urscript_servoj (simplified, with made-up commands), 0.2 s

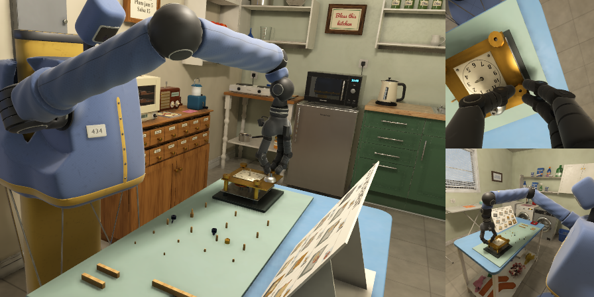R joints 117 -5 -98 89 -80 27 114, 652 273 104, 0 -1 -100, 34 94 -1, 13, tips 0 -20 176, 15 15 177, -15 15 177. Torso joints 454. Base. Camera 1141 -782 472, -53 81 -26, 82 57 8
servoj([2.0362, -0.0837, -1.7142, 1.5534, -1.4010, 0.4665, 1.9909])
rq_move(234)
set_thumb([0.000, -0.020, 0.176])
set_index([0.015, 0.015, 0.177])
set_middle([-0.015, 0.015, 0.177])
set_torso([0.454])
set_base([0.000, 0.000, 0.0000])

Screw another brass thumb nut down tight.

servoj([2.0302, -0.0824, -1.7074, 1.5514, -1.4071, 0.4632, 2.3634])
rq_move(236)
set_thumb([0.000, -0.021, 0.176])
set_index([0.015, 0.016, 0.177])
set_middle([-0.015, 0.016, 0.177])
